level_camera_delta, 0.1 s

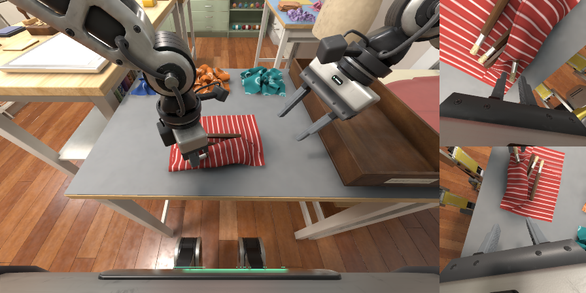R 157 237 243, -43 91 0, -45 -21 87, 55. L -64 306 204, 0 100 0, 43 0 -90, 26. Base. Head 0 53. Camera 346, 0 80 61, 100 0 0

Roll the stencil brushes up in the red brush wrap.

R500500500 L501505501500499500500 B500500500
